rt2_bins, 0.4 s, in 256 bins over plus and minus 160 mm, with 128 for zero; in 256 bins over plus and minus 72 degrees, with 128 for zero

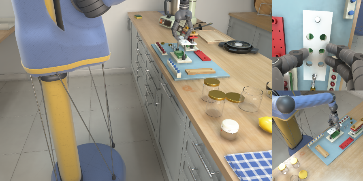R 709 -21 1084, 1 0 -100, -96 28 -1, 34, tips 0 -30 177, 15 26 178, -15 26 178. Base. Camera -199 -1279 1518, 37 80 -48, 91 -42 0

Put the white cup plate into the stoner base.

0 128 128 97 128 128 128 224 128 128 128 128 128 128 128 128 128 128 128 128
